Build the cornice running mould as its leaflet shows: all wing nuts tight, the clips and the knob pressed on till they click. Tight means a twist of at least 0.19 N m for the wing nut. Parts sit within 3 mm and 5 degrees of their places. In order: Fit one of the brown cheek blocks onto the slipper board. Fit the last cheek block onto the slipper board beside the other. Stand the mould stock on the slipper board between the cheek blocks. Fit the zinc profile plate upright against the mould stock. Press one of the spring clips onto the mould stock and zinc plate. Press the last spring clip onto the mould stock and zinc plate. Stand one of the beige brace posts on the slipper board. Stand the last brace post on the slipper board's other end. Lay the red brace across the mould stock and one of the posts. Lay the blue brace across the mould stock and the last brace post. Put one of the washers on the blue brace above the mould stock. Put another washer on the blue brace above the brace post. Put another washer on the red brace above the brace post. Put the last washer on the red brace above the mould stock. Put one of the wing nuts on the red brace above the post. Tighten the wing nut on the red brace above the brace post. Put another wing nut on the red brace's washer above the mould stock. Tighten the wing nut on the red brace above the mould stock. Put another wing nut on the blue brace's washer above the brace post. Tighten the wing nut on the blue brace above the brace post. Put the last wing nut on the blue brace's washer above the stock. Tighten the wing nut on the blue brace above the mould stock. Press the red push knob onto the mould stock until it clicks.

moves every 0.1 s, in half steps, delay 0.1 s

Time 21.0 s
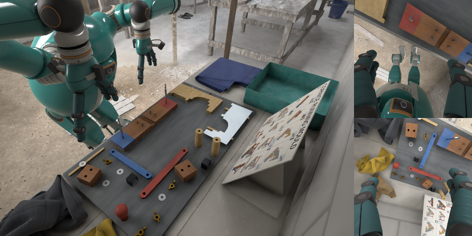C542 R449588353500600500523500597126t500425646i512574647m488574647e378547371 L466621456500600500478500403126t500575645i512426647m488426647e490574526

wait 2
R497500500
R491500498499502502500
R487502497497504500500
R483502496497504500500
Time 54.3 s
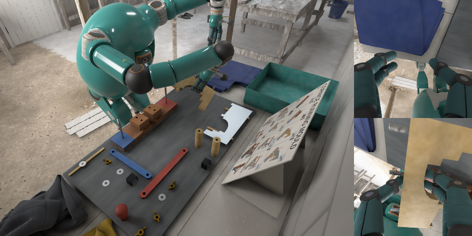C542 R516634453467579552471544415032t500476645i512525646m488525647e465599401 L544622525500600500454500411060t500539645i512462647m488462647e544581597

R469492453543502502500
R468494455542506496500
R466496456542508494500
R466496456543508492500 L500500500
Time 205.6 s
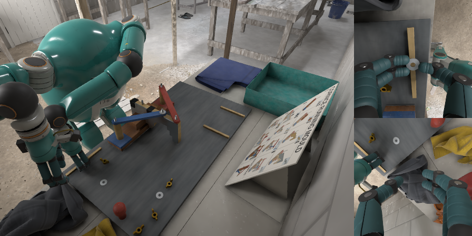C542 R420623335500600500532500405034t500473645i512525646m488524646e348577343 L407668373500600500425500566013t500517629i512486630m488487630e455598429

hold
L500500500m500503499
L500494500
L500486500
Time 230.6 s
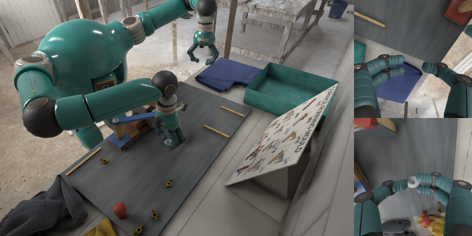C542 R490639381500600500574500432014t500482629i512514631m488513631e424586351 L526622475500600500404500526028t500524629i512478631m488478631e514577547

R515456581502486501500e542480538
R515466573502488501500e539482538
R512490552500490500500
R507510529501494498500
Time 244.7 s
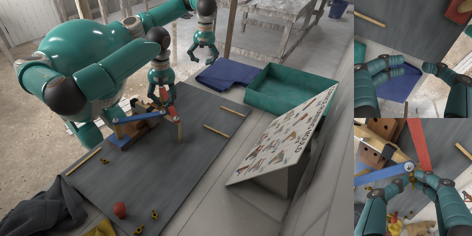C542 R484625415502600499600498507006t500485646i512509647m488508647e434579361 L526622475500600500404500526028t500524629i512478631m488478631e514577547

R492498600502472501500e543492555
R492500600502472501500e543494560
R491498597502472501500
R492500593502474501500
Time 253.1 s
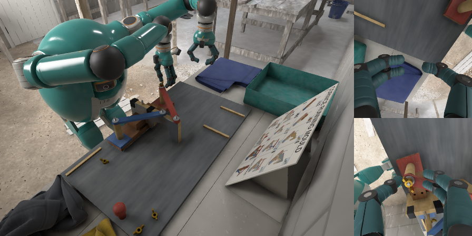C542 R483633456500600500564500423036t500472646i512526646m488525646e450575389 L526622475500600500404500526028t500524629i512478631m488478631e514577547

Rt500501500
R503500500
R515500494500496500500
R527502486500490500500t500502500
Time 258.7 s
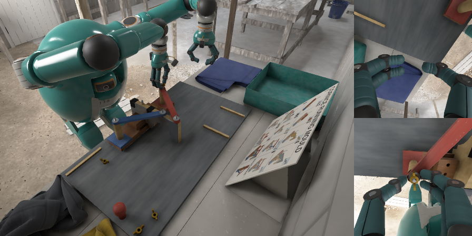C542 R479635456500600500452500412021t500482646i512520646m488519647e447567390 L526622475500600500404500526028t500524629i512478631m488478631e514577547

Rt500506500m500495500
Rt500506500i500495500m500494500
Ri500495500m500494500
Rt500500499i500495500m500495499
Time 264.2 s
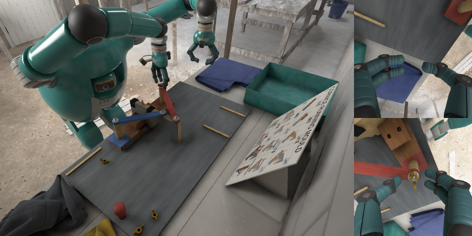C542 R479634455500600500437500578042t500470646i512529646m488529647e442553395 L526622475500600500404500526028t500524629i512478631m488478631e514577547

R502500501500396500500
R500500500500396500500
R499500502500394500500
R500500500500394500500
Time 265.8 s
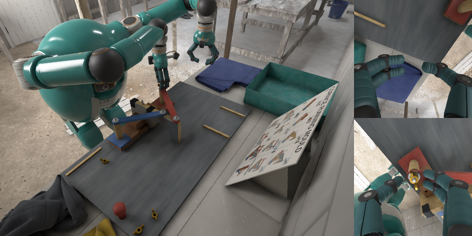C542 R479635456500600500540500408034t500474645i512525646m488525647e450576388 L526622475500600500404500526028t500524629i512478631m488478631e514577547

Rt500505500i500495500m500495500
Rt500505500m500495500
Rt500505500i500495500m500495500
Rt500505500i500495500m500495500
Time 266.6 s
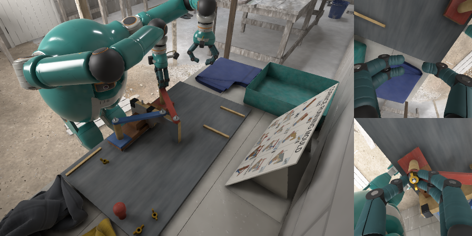C542 R479635456500600500540500408012t500485646i512515646m488514647e450576388 L526622475500600500404500526028t500524629i512478631m488478631e514577547

Ri500495500m500495500
Rt500505498i500497499m500496498
Rt500516492i500489495m500487494
Rt500525486i500482491m500481490
R500500500500504500500t500522488i500484492m500483492
R500500500500524500500t500521489i500483492
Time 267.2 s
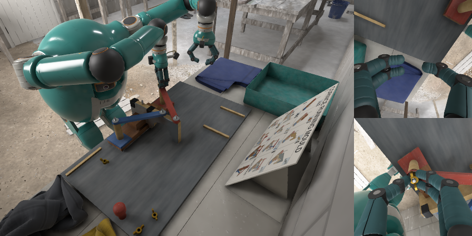C542 R479635456500600500539500408007t500488645i512513646m488512646e450576388 L526622475500600500404500526028t500524629i512478631m488478631e514577547

R500500500500544500500m500482492
R500500500500554500500e496484502
R498498499500552500500t500521489m500480491
R497498500502534501500i500486494
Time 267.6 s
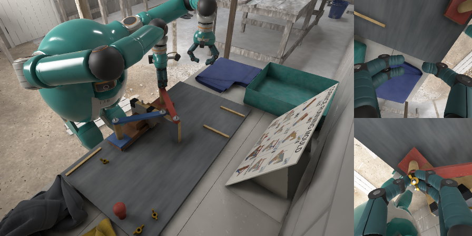C542 R480635456500600499509499400007t500488645i512509645m488515647e449573388 L526622475500600500404500526028t500524629i512478631m488478631e514577547

R497500500502514501500i500494498m500477490
Ri500498500
hold
R496500499500506500500t500520490i500499501
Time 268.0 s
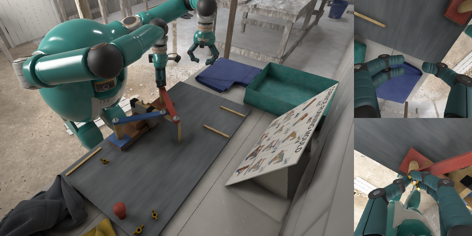C542 R480635456500600500500500400004t500488645i512503642m488515647e449573388 L526622475500600500404500526028t500524629i512478631m488478631e514577547

R496500499500528500500
R496502499500552500500
R496502499502562501500t500519490i500501500m500479491
R496502499500560503500t500518491i500502500m500480491
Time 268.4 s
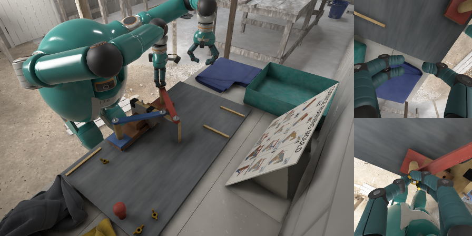C542 R480635456501600500475500403004t500489645i512502643m488517648e448571388 L526622475500600500404500526028t500524629i512478631m488478631e514577547

R494502500500554503500t500517492i500503501m500479492
R496502502500546500500t500515493i500497498m500478491
R494502500500530500500t500517492i500495498m500476490
hold
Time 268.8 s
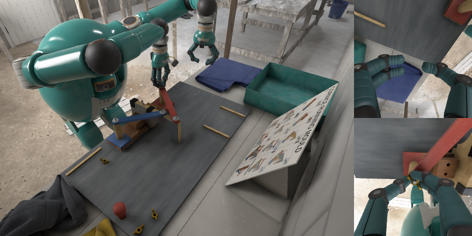C542 R480635456501600500443500418004t500489645i512503643m488518648e448570389 L526622475500600500404500526028t500524629i512478631m488478631e514577547

R495502503
Ri500499499m500477490
R495502503502496501500
R495502503502460501500e501506498
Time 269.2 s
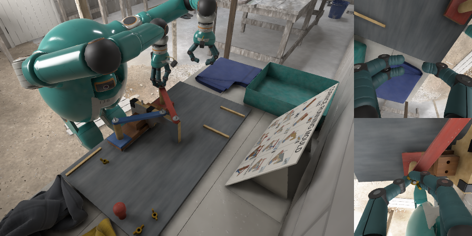C542 R480635456501600500442500419004t500489645i512501642m488518648e448570389 L526622475500600500404500526028t500524629i512478631m488478631e514577547

R495502503502428501500t500513495i500499500m500483494
R493500502500446500500t500504499i500499500m500495499
R493500502500480500500t500499500i500498499m500504501
R494502500t500498500i500499499m500506501
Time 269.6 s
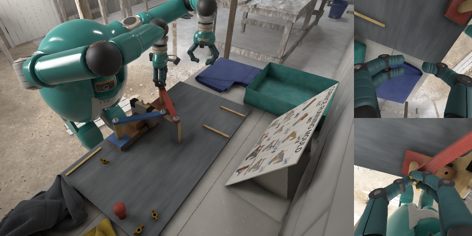C542 R480635456501600500474500403004t500488645i512505643m488515647e448572388 L526622475500600500404500526028t500524629i512478631m488478631e514577547

R494502500500498503500t500497500i500500499m500507501
Rt500496499i500502499m500507500
Rt500491500i500514502m500506500
Ri500518503m500502499
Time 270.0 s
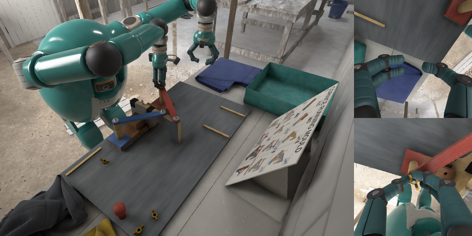C542 R480635456500600500475500403013t500484645i512506643m488522648e448572388 L526622475500600500404500526028t500524629i512478631m488478631e514577547

Ri500521504m500500499
Ri500510502m500498499
Ri500502501
hold
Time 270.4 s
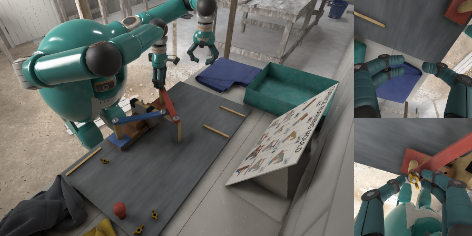C542 R479635456500600500475500403029t500477646i512524646m488522647e448572388 L526622475500600500404500526028t500524629i512478631m488478631e514577547

hold
R501480498
R501462493500502500500i500499500
R501454467500510500500
R500456438500516500500
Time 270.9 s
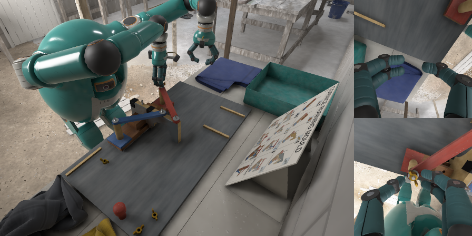C542 R479629455500600500474500403028t500477646i512522646m488522647e446569386 L526622475500600500404500526028t500524629i512478631m488478631e514577547

R501470415500522500500
R502486402500526500500
R501496396500528500500e453498429
R501500396499528502500e450498435
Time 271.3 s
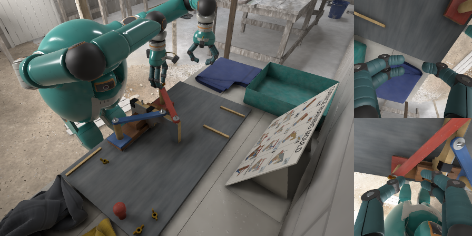C542 R479624435500600501457501410028t500477646i512522646m488522647e437567371 L526622475500600500404500526028t500524629i512478631m488478631e514577547

R501502396499526502500
R501506396499526502500
R503510398500528500500
R501518399498528499500
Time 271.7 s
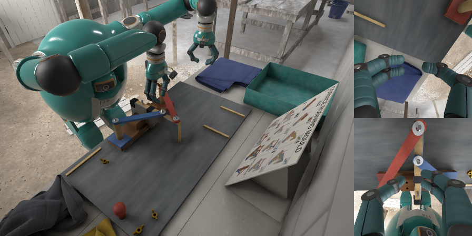C542 R480625413500600500440500420028t500477646i512522646m488522647e426569358 L526622475500600500404500526028t500524629i512478631m488478631e514577547

R501526399497526500500
R502530402499526502500
R502530402500526500500e456516465
R502532402500526500500e458514470
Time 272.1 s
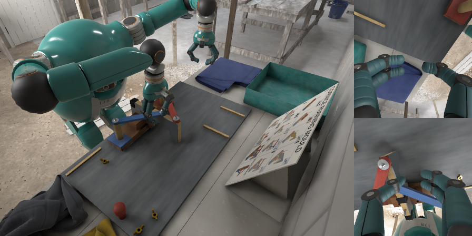C542 R480630391500600500425500434028t500477646i512522646m488522647e416574349 L526622475500600500404500526028t500524629i512478631m488478631e514577547

R502532402498526499500
R502532402498526499500
R500532401499526502500
R501532399499526502500
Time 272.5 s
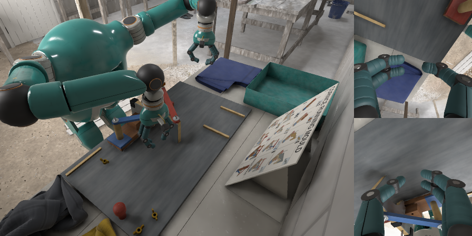C542 R480637369500600500413500451028t500477646i512522646m488522647e409578344 L526622475500600500404500526028t500524629i512478631m488478631e514577547

R502532402498526499500
R502532402498526499500
R502530402498526499500
R500532403500526500500
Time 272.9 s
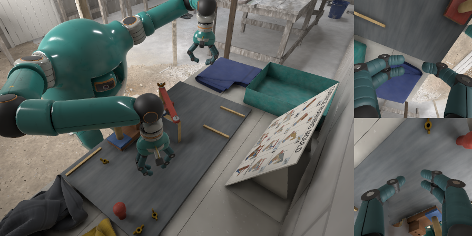C542 R480644347500600500405500469028t500477646i512522646m488522647e406583342 L526622475500600500404500526028t500524629i512478631m488478631e514577547

R501532409500524500500
R501530418497522500500
R501532446497514500500
R501534474498506499500
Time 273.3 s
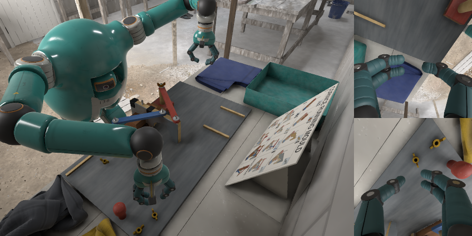C542 R481651328500600500401500486028t500477646i512522646m488522647e408588342 L526622475500600500404500526028t500524629i512478631m488478631e514577547

R501522490
hold
hold
hold
hold
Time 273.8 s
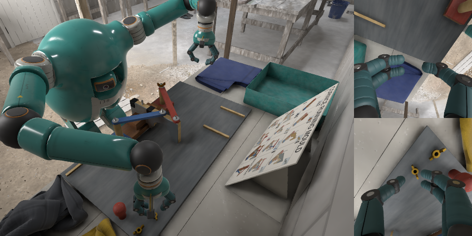C542 R481655326500600500401500487028t500477646i512522646m488522647e408590341 L526622475500600500404500526028t500524629i512478631m488478631e514577547

hold
R500514500499500504500e509498505
R497528500499502507500
R497534500
R498532499
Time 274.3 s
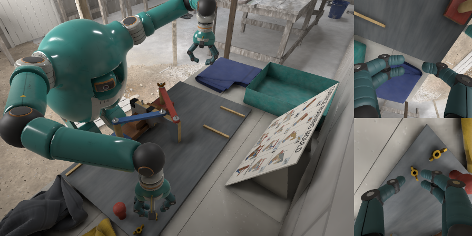C542 R480659326497600500401497488028t500477646i512522646m488522647e410591342 L526622475500600500404500526028t500524629i512478631m488478631e514577547

R497528500
R500520500
R500514500
R500512500
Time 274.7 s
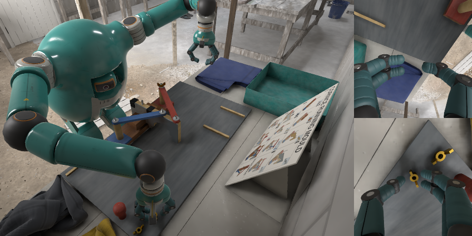C542 R480664326497600500401497488028t500477646i512522646m488522647e410593342 L526622475500600500404500526028t500524629i512478631m488478631e514577547

hold
hold
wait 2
Rt500504500i500496500m500495500
hold
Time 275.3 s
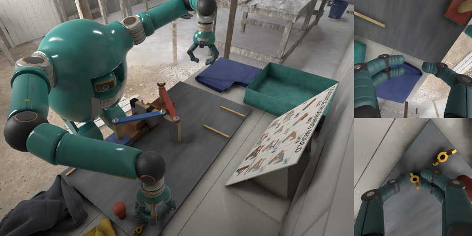C542 R480665326498600500401497488027t500477645i512522646m488522647e410593342 L526622475500600500404500526028t500524629i512478631m488478631e514577547

Rt500505500i500496500m500495500
R497504500500500503500t500505500i500495500m500495500
Rt500506500m500495500
Rt500506500i500496500m500495500
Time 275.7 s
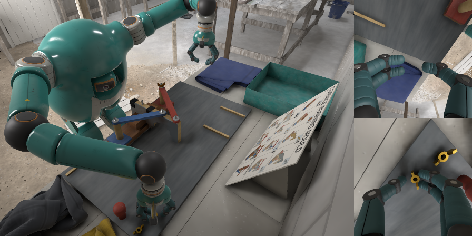C542 R480665326497600500401497488019t500480646i512517646m488516647e410593342 L526622475500600500404500526028t500524629i512478631m488478631e514577547

Rt500506499i500495500m500494499
Rt500507499m500494500
Rt500507499i500495500m500495500
Rt500504500i500495500m500498500
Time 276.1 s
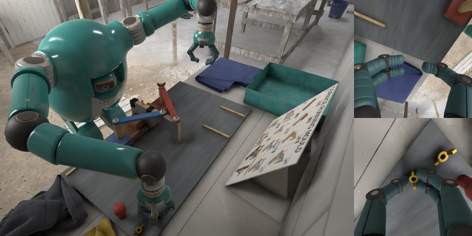C542 R480665326497600500401497488010t500484646i512512647m488511647e410593342 L526622475500600500404500526028t500524629i512478631m488478631e514577547

Rt500502499i500499500
Rt500505498i500498499m500496498
Rt500509496i500496497m500493497
Rt500511496i500494497m500493497
hold
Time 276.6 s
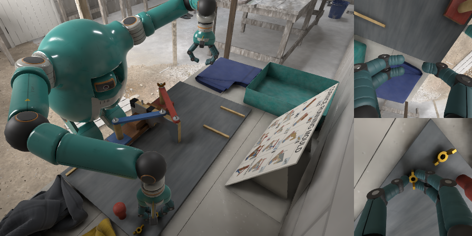C542 R480665326497600500401497488008t500485646i512511646m488509646e411593342 L526622475500600500404500526028t500524629i512478631m488478631e514577547

hold
R497484500
R498464506500496500500
R504452529500488500500
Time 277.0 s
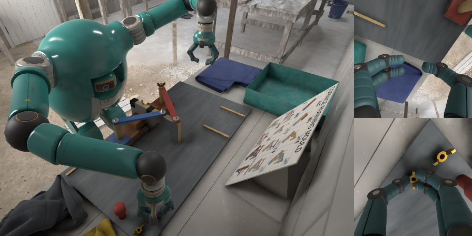C542 R480662326497600500401497488006t500486645i512511646m488509646e410591342 L526622475500600500404500526028t500524629i512478631m488478631e514577547

R509450555500478500500
R512452576502470501500
R513454587503466500500
R512458591503464500500
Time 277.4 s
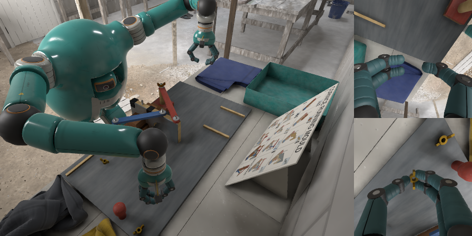C542 R482652339497600499405497470006t500486645i512511646m488509646e410586343 L526622475500600500404500526028t500524629i512478631m488478631e514577547

R513458590501464498500
R513458590500464500500
R513458590502464501500e527474518
R514458593503464500500e530474523
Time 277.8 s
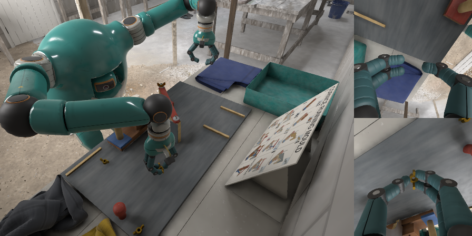C542 R485643359498600499417497445006t500486645i512511646m488509646e414581346 L526622475500600500404500526028t500524629i512478631m488478631e514577547

R514458593503464500500t500507497i500495498e528476523
R512460591503464500500t500506498i500496499m500495499e531478526
R513456590501464498500
R513458590501464498500m500495498
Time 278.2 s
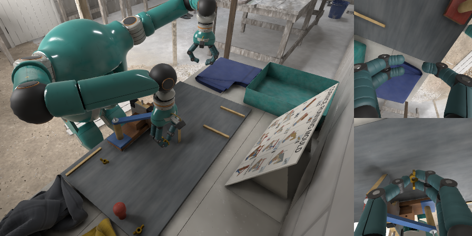C542 R488633379499600499435499424007t500486646i512511646m488510647e421575352 L526622475500600500404500526028t500524629i512478631m488478631e514577547

R512462591503464500500
R512470588501466498500
R512480578501470498500
R509500557501478498500
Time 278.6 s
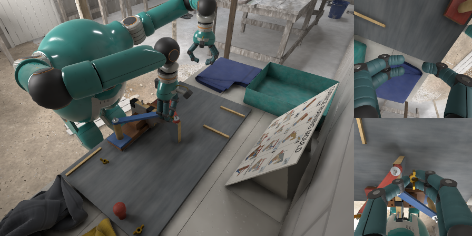C542 R490626399500600499457499410007t500486646i512511647m488509647e429572359 L526622475500600500404500526028t500524629i512478631m488478631e514577547

R504516532500486500500
R502516513
hold
hold
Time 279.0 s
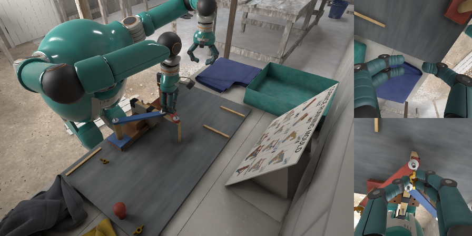C542 R491628405500600499465499406007t500486646i512511647m488509647e432574361 L526622475500600500404500526028t500524629i512478631m488478631e514577547

hold
R512508492
R526514485
R520514488
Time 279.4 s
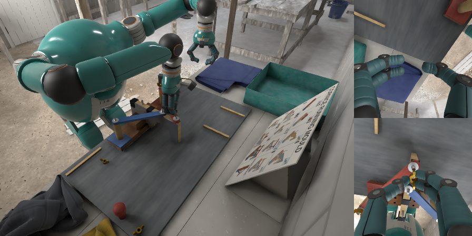C542 R494629403500600500465500406007t500486646i512511647m488509647e433575362 L526622475500600500404500526028t500524629i512478631m488478631e514577547

R507508498
R500506500501500498500
R500508500
R500510500
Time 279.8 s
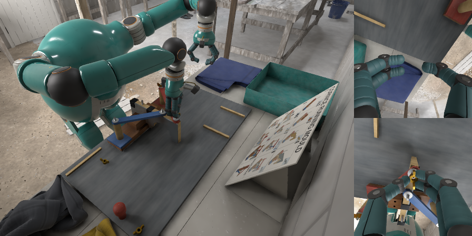C542 R495631403500600500465500406007t500486646i512511647m488509647e433576362 L526622475500600500404500526028t500524629i512478631m488478631e514577547

R500512500
R500512500
R500510500
hold
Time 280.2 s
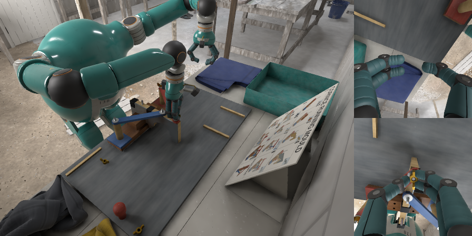C542 R495633403501600500465500406007t500486646i512511646m488509646e433577362 L526622475500600500404500526028t500524629i512478631m488478631e514577547

R498506499t500507497i500495498
Rt500508496m500495498
Rt500509496i500494497m500494498
R500504500499506502500t500511495i500493497m500493497
R500504500499542502500t500514494i500490496m500490496
R500504500500580500500t500515493e497486503
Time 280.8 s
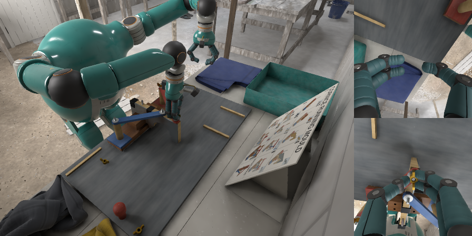C542 R495633403500600500453500412006t500486645i512510646m488509646e433577362 L526622475500600500404500526028t500524629i512478631m488478631e514577547

R500504500500596500500
R500504500500600500500i500490496
R500504500500600500500
R500504500500600500500
